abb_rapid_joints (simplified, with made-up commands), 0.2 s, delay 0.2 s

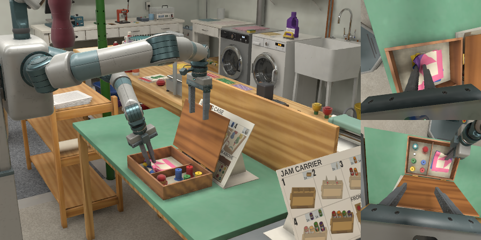R joints 109 39 -117 85 -74 76 -139, 683 -293 296, 0 0 -100, 0 100 0, 96. L joints 75 -4 -111 92 56 -76 16, 527 -138 46, 29 0 -96, 96 0 29, 14. Torso joints 813. Base. Camera -287 -1818 913, 47 82 -34, 87 -50 0
T_ROB_R: MoveAbsJ [108.6,38.5,-117.4,85.2,-74.1,76.3,-138.9], v10, fine, tool0;
T_ROB_R: g_MoveTo 95.7;
T_ROB_L: MoveAbsJ [75.1,-4.1,-110.8,91.7,56.2,-75.8,16.4], v10, fine, tool0;
T_ROB_L: g_MoveTo 14.1;
Set_torso [813.2];
Set_base [0.0,0.0,0.0];

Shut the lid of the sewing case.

T_ROB_R: MoveAbsJ [108.4,34.2,-115.9,78.4,-72.0,78.7,-141.2], v150, fine, tool0;
T_ROB_L: MoveAbsJ [77.0,-4.1,-110.6,98.1,56.9,-78.8,21.3], v150, fine, tool0;
Set_base [0.0,0.2,0.0];
